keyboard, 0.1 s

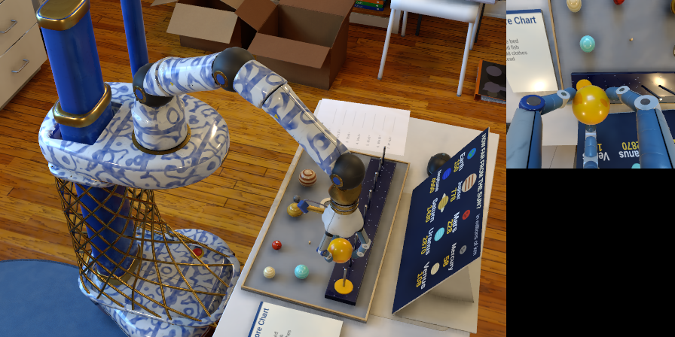R 167 1238 1022, 0 100 1, 77 -1 64, 51, tips 0 -33 146, 29 17 146, -29 17 146. Camera 1378, -2 69 72, 100 3 0

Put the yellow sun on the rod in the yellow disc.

> d3 s6 x15
